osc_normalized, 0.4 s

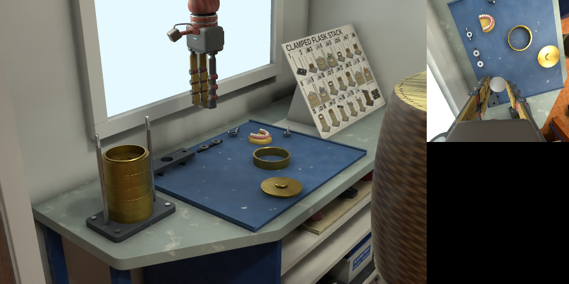R 689 15 189, 1 0 -100, -98 17 -1, 40. Base. Camera -200 819 568, 68 -63 -38, -69 -73 -3

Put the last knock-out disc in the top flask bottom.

[-0.136, 0.550, 0.203, -0.003, 0.002, 0.618, 0.98, 0.000, 0.000, 0.000]
